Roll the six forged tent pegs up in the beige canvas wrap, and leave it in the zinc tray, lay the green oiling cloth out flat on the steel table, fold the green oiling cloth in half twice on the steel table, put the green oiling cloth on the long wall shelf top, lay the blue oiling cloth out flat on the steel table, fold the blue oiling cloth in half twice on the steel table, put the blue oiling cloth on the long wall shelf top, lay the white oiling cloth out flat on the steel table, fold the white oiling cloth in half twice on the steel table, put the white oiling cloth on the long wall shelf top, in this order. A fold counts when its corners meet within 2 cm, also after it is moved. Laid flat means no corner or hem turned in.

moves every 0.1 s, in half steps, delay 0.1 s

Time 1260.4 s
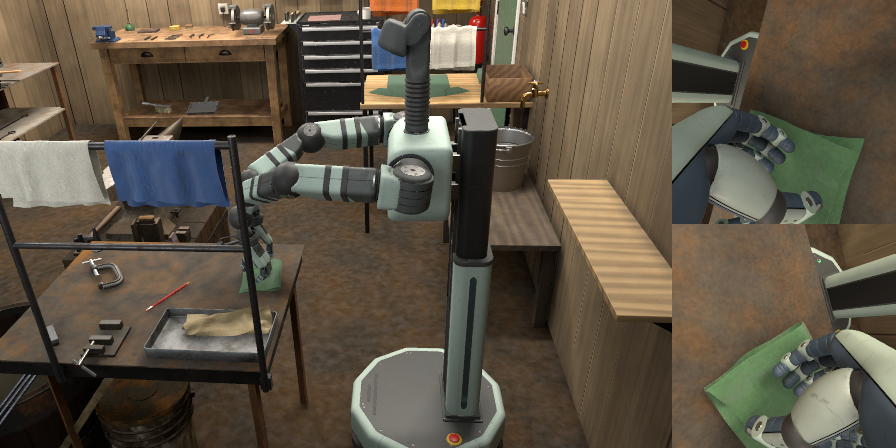C528 R425737639456587477587547512039t512513605i518565605m503565605r489565602e475650667 L426737616461586533418451530039t513486604i518435605m503435605r489434602e467645577

R509484500 L508484502e501480506
R508486498503500501500 L507488501498502501500e502482508
L504494500e503486510
Rt500499500i500502500m500502500r500502500 L504498500t500502500i500499500m500499500r500498500e503492510
R507496501502500499500t500497500i500503500m500503500r500503500 L507494501498502501500t500503500i500497500m500497500r500497500e502496508
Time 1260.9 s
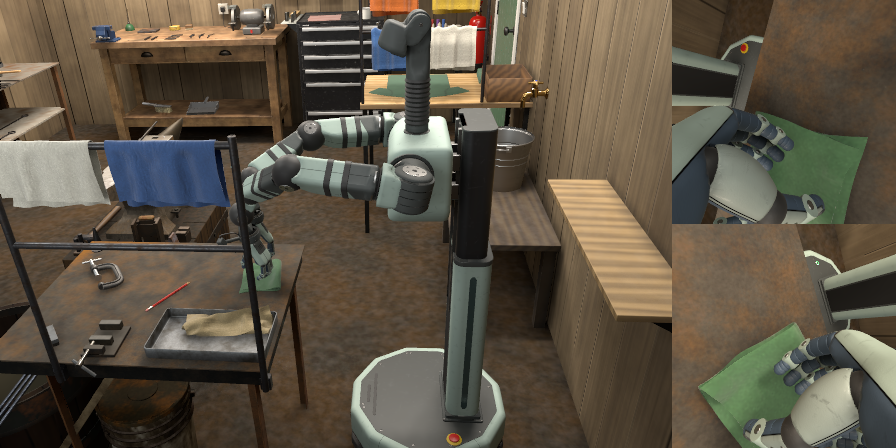C528 R426735639456587478587547513045t512511605i518568605m503568605r489568602e475648667 L427735616461586533419451532045t512489604i518432605m503432605r489431602e467639578

R513492502503500498500t500499500i500501500m500501500r500501500 L512492500497504502500t500502500i500499500m500499500r500499500
R522494502t500496500i500504500m500504500r500504500 L520494495t500504500i500496500m500496500r500496500
R531496503502500499500t500498500i500502500m500502500r500502500 L528496493499502503500t500502500i500499500m500499500r500499500
R542498506503500498500t500495500i500504500m501504500r500505500 L538498490498504504500t500504500i500496500m500496500r500496500
R553500509504500500500t500498500i500501500m501501500r500501500 L546498488497504502500t500501500i500499500m500499500r500499500
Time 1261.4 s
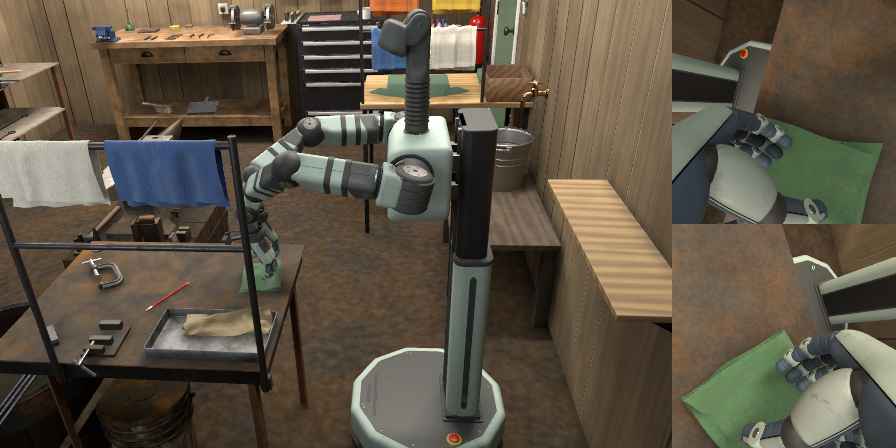C528 R431734639457588480588546514052t512507605i518572605m503572605r489572602e475647670 L432734616461586532421450535052t512493604i518429605m503429605r489428602e467637576

R560500509504500500500t500496500i500504500m500504500r500504500 L552498487498504501500t500504500i500496500m500495500r500496500
R563498510t500498500i500502500m500502500r500502500 L557498486498504501500t500502500i500499500m500498500r500499500
R563498510502500499500t500495500i500505500m500505500r500505500 L556498485497504502500t500505500i500496500m500496500r500496500
R559498510503500498500t500498500i500502500m500502500r500502500 L551500485497504502500t500502500i500498500m500499500r500498500
R549500509503500498500t500495500i500504500m500504500r500504500 L543500487t500504500i500495500m501496500r500495500
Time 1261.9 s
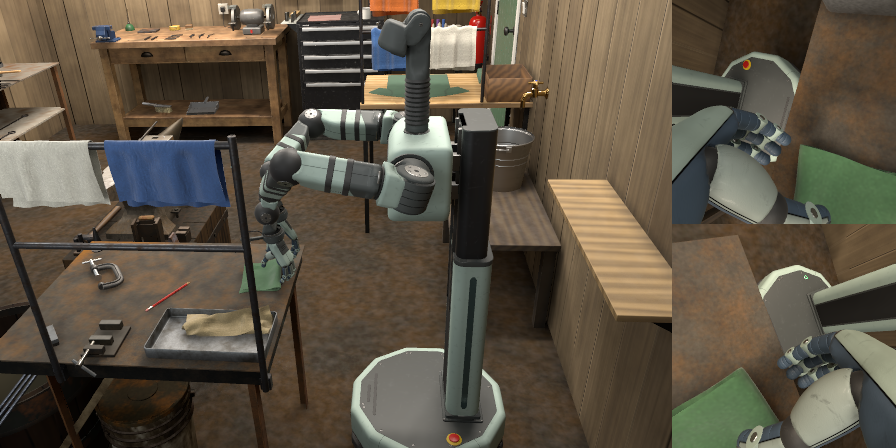C528 R448734642458589483588545515063t512502605i518577605m503577605r489578603e476644685 L446734611460586531423450540062t512498605i518424605m503424605r489423603e468632568

R538500506503500498500t500498500i500502500r500502500 L534500490498502501500t500502500i500498500m501498500r500498500
R524504505t500495500i500505500m500505500r500505500 L520502495498502501500t500505500i500496500m500495500r500496500
R511508503502500499500t501498500i500502500m500502500r500502499 L511508499498502501500t500502500i500498500m500498500r500498500
R503520501t501495500i500505500m500505500r500505499 L504522500498502501500t500504500i500495500m500495500r500495500
R501530497t500498500i500502500m500503500r500503500 L503534501t500502500i500498500m500498500r500498500
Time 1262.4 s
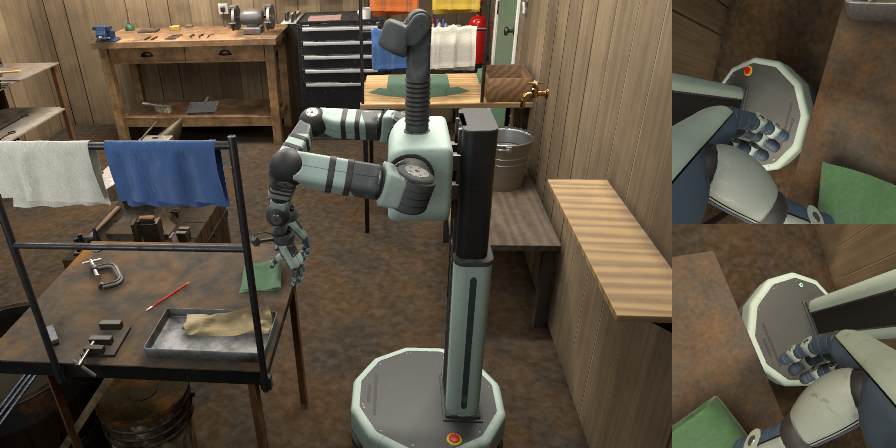C528 R453736643458590485589544516074t513496605i518583605m503582606r489583602e477645687 L451736610460586531424450542072t512503605i518418605m503419605r489418603e468633567

R499536498t500495499i500505500m500505500r500505500 L500540500t501505500i500496500m500495500r501495499
R497534499t500498500i500502500m500502500r500502500 L500538500
R498526501t500496499i500504499m500504500r500504500 L501530502r500497500
R500514500 L501518502t500501500
hold
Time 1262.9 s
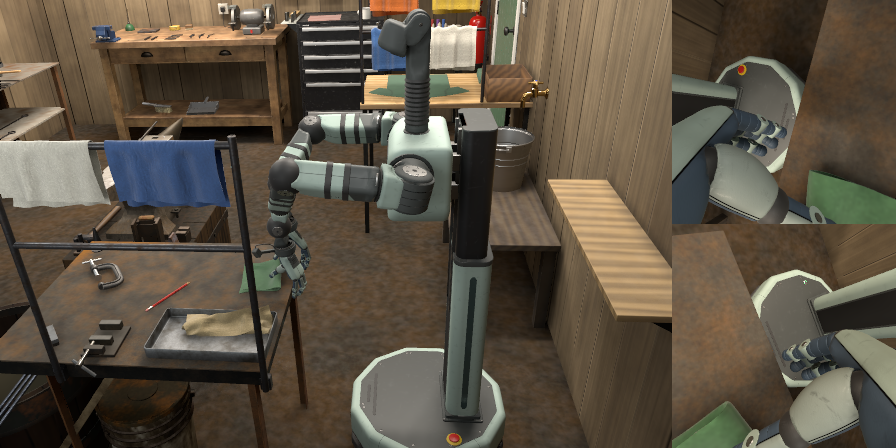C528 R452744643459590485589543516081t513491604i518587605m503588606r489589602e476650684 L451745610460586531424450542081t513508604i518414605m503414605r489413602e466639570

hold
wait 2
R500500500
hold
R500498500
hold
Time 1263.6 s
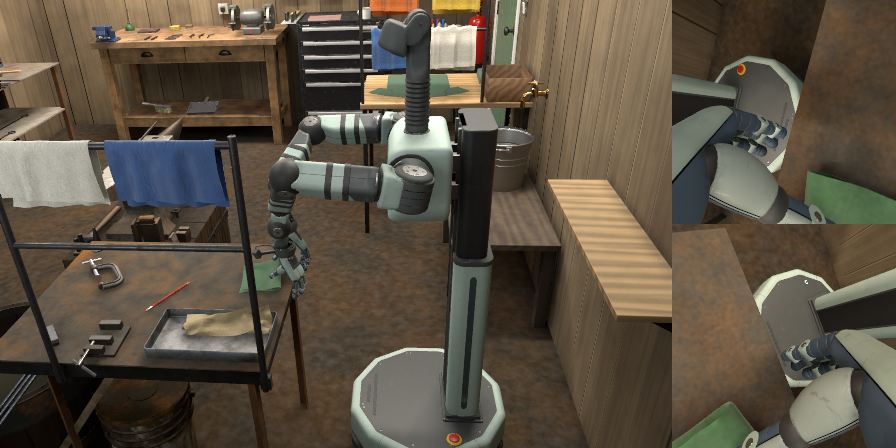C528 R452744643459590485589543516081t513490603i518587605m503589606r489590602e476650684 L451745610460586531424450542081t513508604i518414605m503414605r489413602e466639570

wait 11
L502500499
R502502499 L502502499
R502506499 L502504499t500499500r500501500
R500510500 L503510501
R501514502 L503516501501500502500m500501500
R501518502 L503518501
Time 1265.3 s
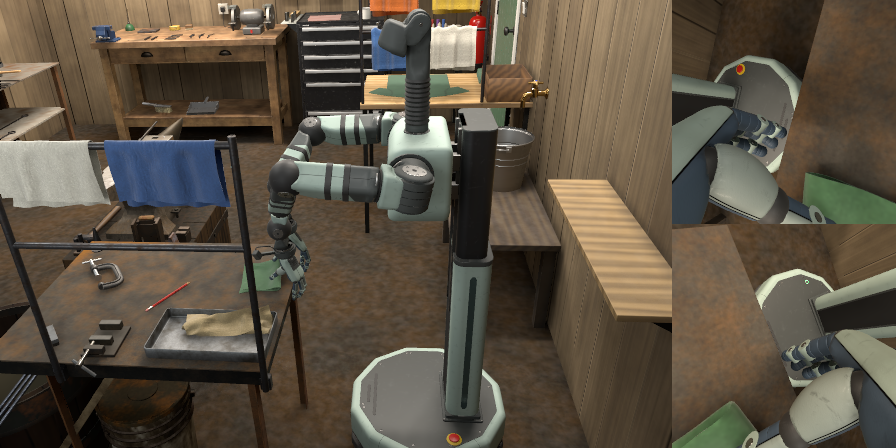C528 R451746643459590485589543516081t513490603i518587605m503589606r489590602e476651684 L451746610460586531424450542081t513507604i518414605m503414605r489414602e466640570

R500520500 L502518499501500502500t500499500i500501500r500501500
R502518499 L502518499501500502500m500501500
R502516499 L503516501501500502500i500501500m500501500
R502510499 L503510501502500503500r500501500
R503506501t500501501i499500500m500499500r501498500 L503508501t500498500i500502500m500501500
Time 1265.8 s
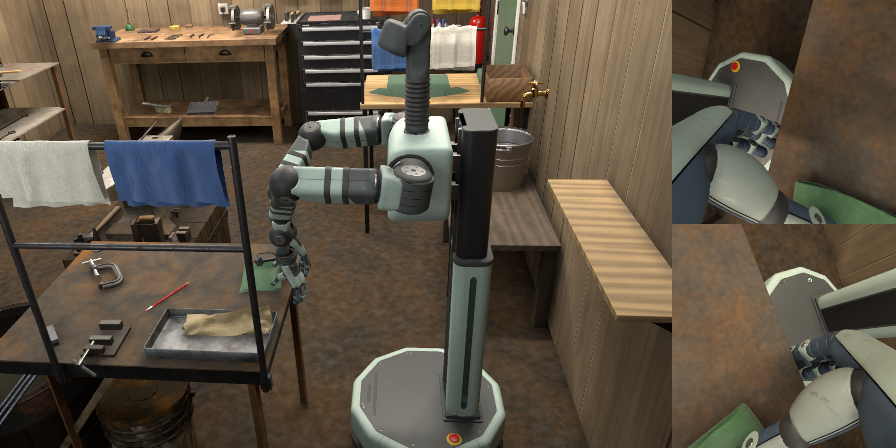C528 R451751643459590485589543516081t513490603i518587605m503589606r489590602e476655682 L451752610458585532425448541078t513506604i518416605m503415605r489415602e466645570

R503504501499498503500t500503501i500498501r501495500 L503504501501500502500t500495501r500504500
R504502500t500510502i500495501m500497500r500493500 L504502500502502503500t500489502i499505501m500502500r500506500
R507500501500496504500t500503501i500499500m500498500r500499500 L505500502500502504500t500496501i500502500m500503500r500502500
R507498501501496506500t500506502i500499500m500498500r500498500 L507500501500502504500t500492501i500502500m500501500r500503500
R510500501500496504500t500515503i500494501m500495500r500496500 L509500500500502504500t500483501i500506500m500503500
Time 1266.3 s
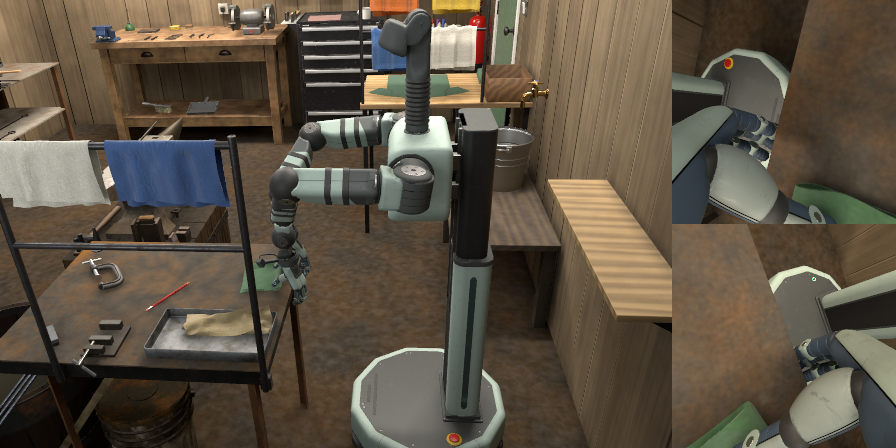C528 R451752643457589484587546517079t512493604i518583606m503586606r490584602e476655683 L451752611456583533427445541074t513504604i518420606m503417605r489420602e466645570

R510500501500496504500t500504500i500498500m500498500r500497500 L508500498502502503500t499497500i500501500
R510500501499496507500t500501500m500501500 L509502500502502503500t500498500m500501500r500502500
R509502500499496507500t501506501i500499500m500499500r500497500 L509502500500502504500t500491501i500503500m500503500r500504500
R509500500499496507500t501500500i500501500m500499500r500499500 L507500501501502506500t500497500i500502500r500502500
R509498500499496507500t500503500i500498500m500496500r500497500 L507500501501502506500t500496500i500499500m500501500r500502500
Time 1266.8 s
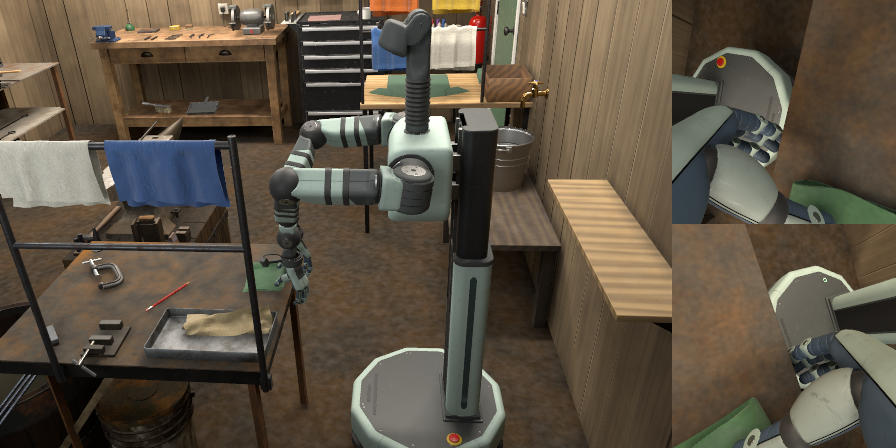C528 R453752643451586482583551521073t513497605i518580606m503584606r490580602e477654686 L453752611452580535431441541066t513501605i518424606m504421605r489424602e466644568

R509500500499494507500i500498499m500496499r500497500 L509500500503502505500t500487500i500504500m500503500r500502500
R509500500498494508500t500503500m500496500r500496500 L509500500504502507500t500498500i500502500r500503500
R509500500499496510500t500503500i500497500m500495500r500497500 L506500499502502508500t500499500i500502500m500505500
R509498500499496510500t500503500i500495500m500495500r500496500 L507500501502502508500t500496500i500499500m500501500r500503500
R509498500497496511500t500503500m500495500 L507500501505502509500t500486500i500505500m500502500
